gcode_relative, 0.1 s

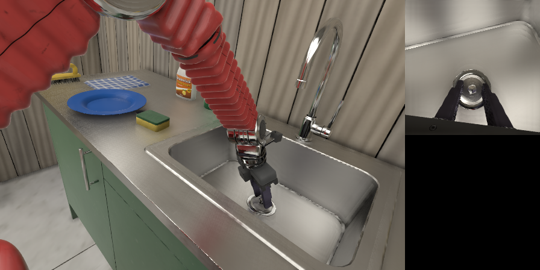R 721 -99 769, 37 -18 -91, -43 -90 1, 40. Camera 192 -282 1243, 67 57 -47, 69 -72 10

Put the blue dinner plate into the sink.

G91 G1 X0.5 Y0.0 Z13.5
